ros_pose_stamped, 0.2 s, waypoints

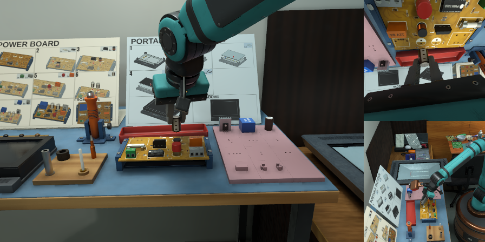R 669 232 80, 52 6 -85, -13 99 -1, 20. Camera 59 294 283, 94 -12 -33, -13 -99 -2
pose: {position: {x: 0.6690, y: 0.2324, z: 0.0799}, orientation: {x: -0.063, y: 0.960, z: 0.015, w: 0.271}}
gripper: {position: 0.0201}

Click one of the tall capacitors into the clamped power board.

pose: {position: {x: 0.6689, y: 0.2668, z: 0.0704}, orientation: {x: -0.064, y: 0.960, z: 0.018, w: 0.271}}
gripper: {position: 0.0099}
